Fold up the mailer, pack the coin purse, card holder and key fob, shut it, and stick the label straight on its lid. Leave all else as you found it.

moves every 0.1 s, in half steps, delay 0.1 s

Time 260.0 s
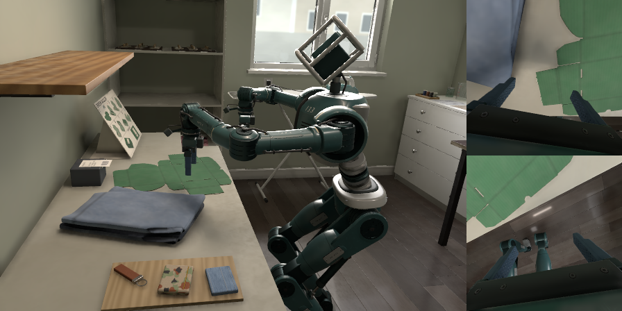C519 R521616636499600499505501600110e556572701 L470621563500600501505499600110e516577503

hold
R500496500 L500496500
R500484500e500484500 L500484500e500484500
R500470500e500468500 L500468500e500468500
R500456500e500458500 L500456500e500456500
R500448500e498454500 L500448500e500454500
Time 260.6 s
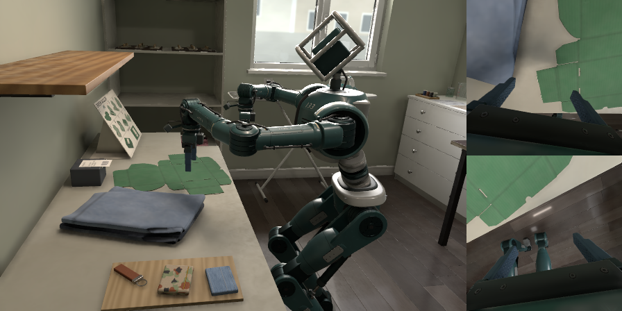C519 R521610636499600499505501600110e556567701 L470615563500600501505499600110e516571503

R500448500e498454500 L500448500e500454500
R500452500e500454500 L500452500e500454500
R500460500e500458500 L500460500e500458500
R500460500e500458500 L500460500e500458500
R500458500e500458500 L500458500e500458500
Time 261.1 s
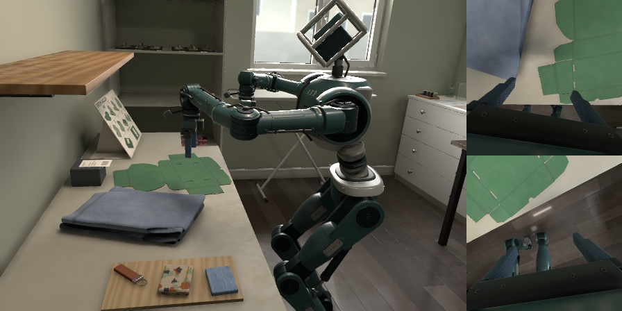C519 R521597636500600499505501600110e556555701 L470602563500600500505500600110e516559504

R500458500e500458500 L500458500e500458500
R500460500e500458500 L500460500e500460500
R500466500e500460500 L500466500e500462500
R500476500e502468500 L500476500e500468500
hold
